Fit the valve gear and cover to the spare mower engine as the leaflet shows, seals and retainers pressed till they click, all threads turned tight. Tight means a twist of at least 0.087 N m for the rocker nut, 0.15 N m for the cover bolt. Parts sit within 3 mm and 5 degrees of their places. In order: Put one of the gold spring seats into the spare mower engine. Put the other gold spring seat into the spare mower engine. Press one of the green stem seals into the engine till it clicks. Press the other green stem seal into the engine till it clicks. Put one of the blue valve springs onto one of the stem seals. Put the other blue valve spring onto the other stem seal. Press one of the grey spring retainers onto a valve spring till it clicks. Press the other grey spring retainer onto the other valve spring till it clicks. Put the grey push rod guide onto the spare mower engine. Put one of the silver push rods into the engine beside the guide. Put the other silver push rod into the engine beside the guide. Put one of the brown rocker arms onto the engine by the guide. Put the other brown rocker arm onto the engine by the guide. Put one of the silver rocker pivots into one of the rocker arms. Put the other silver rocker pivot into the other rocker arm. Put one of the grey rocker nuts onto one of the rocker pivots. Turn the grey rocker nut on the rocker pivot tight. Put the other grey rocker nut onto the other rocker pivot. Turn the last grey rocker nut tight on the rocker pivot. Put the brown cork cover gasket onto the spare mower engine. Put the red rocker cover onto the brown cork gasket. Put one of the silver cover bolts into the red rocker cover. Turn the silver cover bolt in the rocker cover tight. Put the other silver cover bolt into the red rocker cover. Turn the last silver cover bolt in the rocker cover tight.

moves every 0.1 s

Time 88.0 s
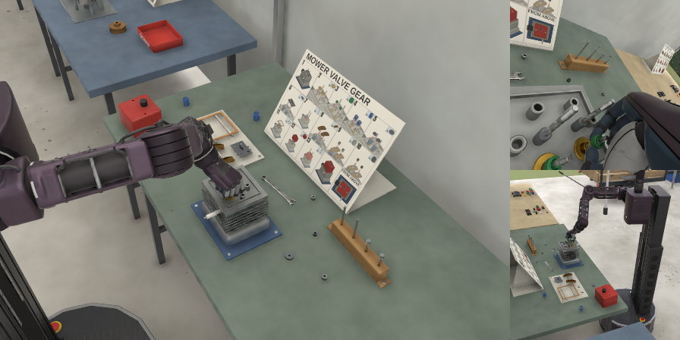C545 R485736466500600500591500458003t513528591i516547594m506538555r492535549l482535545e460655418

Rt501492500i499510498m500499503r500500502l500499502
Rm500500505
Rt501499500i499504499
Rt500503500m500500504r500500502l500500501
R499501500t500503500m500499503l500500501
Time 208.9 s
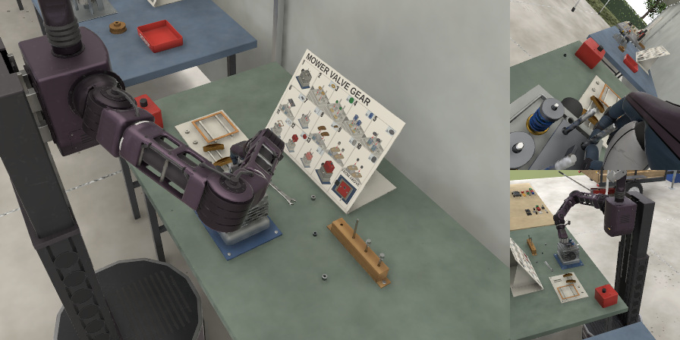C545 R491733484497600507449492586000t514530591i517543591m505537555r492535549l482535544e487672403

Rt501500500i500499500m500500501l500499501
Rt500498500i500502500
Rt500496500i500505500
Rt500493501i499511500m500500502r500500502l500500501
Rt500494500m500499504r500499504l501499502
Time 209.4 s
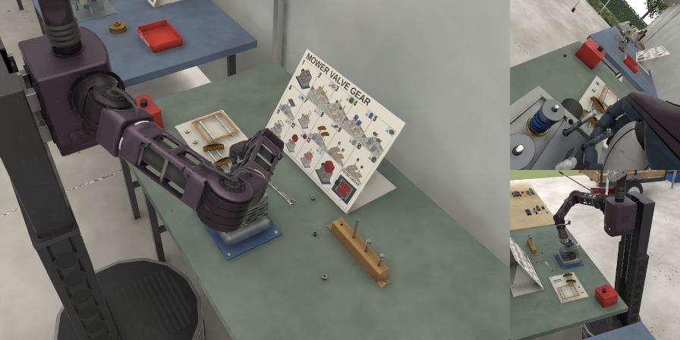C545 R491733484497600507449492586003t514527591i516546592m505537556r492535549l482534545e487672403

Rt501498499i499505500m500500505l501499502
Rt500503499i499501500m500500504r500499504l501499502
R500499501m500500503
R499496501l500500501
R499493501t500501500r500500501l500500502
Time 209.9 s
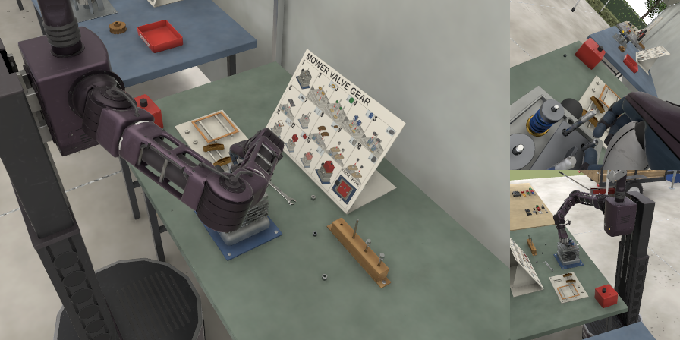C545 R491732484497600507449492586007t514526591i515553592m505537562r492534554l482533548e487671403

R499491500r500500501
R499488501
R499484501
R499486501
R499492501
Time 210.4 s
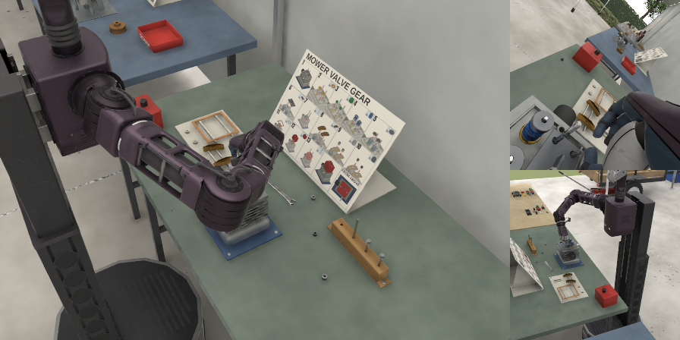C545 R491726484497600507449492586006t514526591i515553592m505537562r492534555l482532549e486670402

hold
hold
hold
R506496498500502500500t500498500i500502500
R513492494500504500500
R524491488500510500500
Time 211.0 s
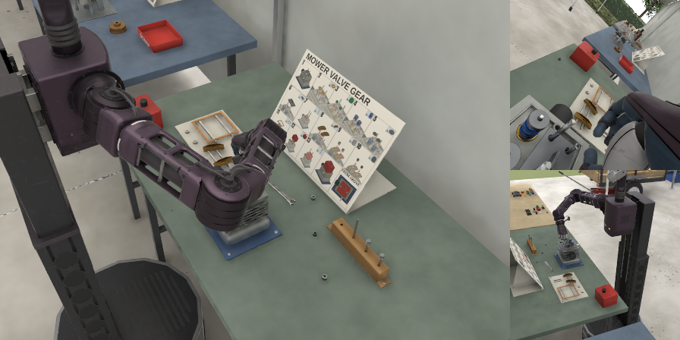C545 R493724483497600508451492587008t514525591i515554592m505537562r492534555l482532550e486669401

R533493484500516500500
R542496481500522500500
R546498479500524500500
R549499477500526500500
R549500477500526500500
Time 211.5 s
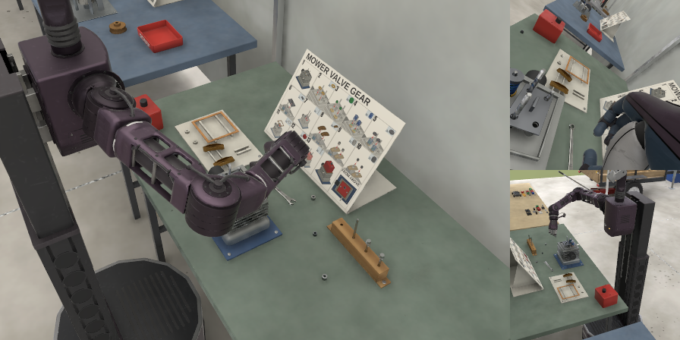C545 R513723474499600508484491598009t514524591i515555592m505537562r492534555l482532550e482667396

R550502477500527500500
R550503477500527500500
R550504477499527499500
R549505477499526499500
R549506478499526499500e508501508
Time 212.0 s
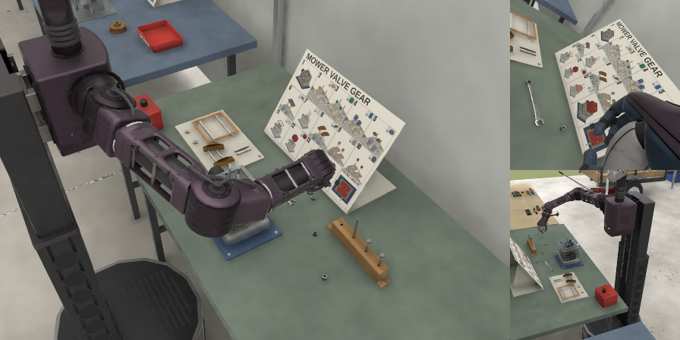C545 R536724463502600508524492597009t514524591i515555592m505537562r492534555l482532550e482667397

R549506478500527500500e509501510
R548507479500526500500e511503513
R545508480500524499500
R538510483499519499500
R529510487499514499500
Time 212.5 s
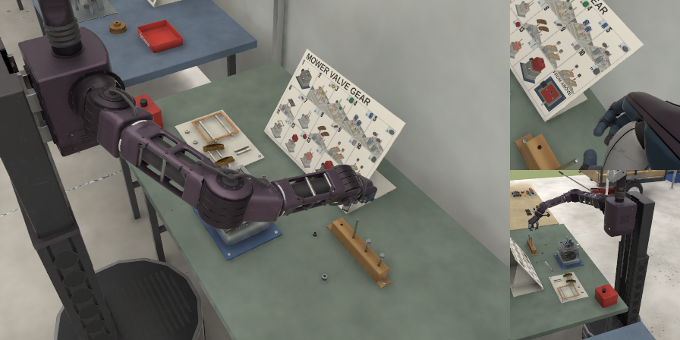C545 R561728451505600507564492576009t514524591i515555592m505537562r492534555l482532550e488669403

R520510492499508499500
R513509495500504499500
R506506498
hold
hold
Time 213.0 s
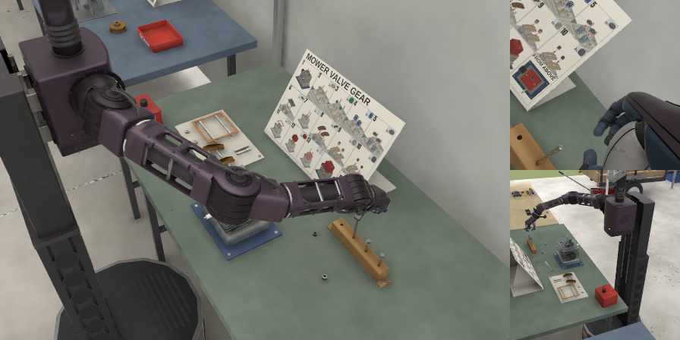C545 R568732449505600506570492571009t514524591i515555592m505537562r492534555l482532550e490672407

R499499501
hold
hold
R496508506
R494517510
R494524510499500500500
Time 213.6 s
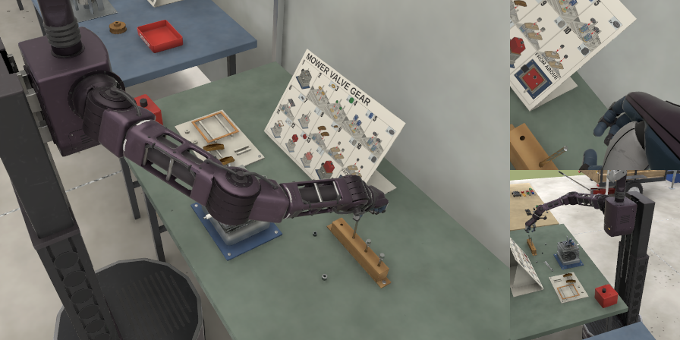C545 R567735450506600506569492571009t514524591i515555592m505537562r492534555l482532550e490673408

R496524507
R498520504
R498515503
R498511502
R499508501
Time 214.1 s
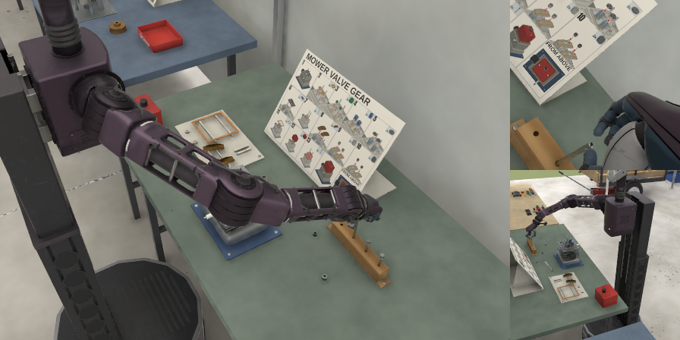C545 R566745452506600506570492571009t514524591i515555592m505537562r492534555l482532550e491677411

R499506501
R499503501
R499501501
hold
hold
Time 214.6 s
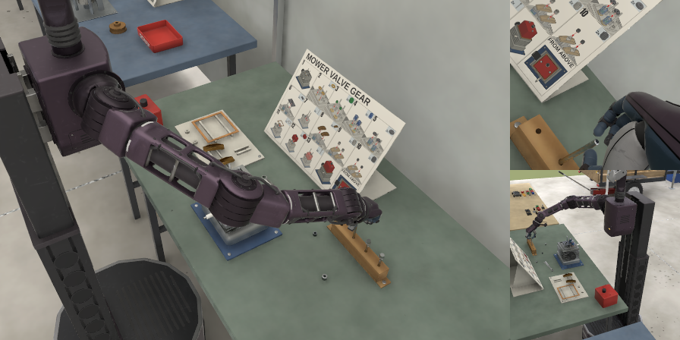C545 R566747452506600506570492571009t514524591i515555592m505537562r492534555l482532550e491679412

hold
R498499501
Rt500505500i500495500
hold
Ri500495500
Ri501495500
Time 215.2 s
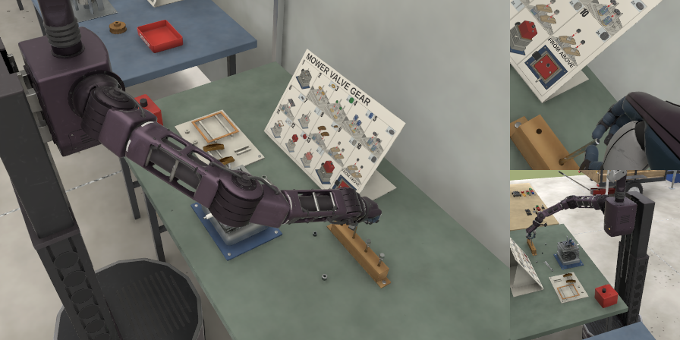C545 R566747452506600506570492571002t514529591i515550592m505537562r492534555l482532550e491679412

Ri501495500
Rt500502500i500495500
Rt500503500i500495499
Rt500499499i500499499
Rt501502498i501497498r500500499
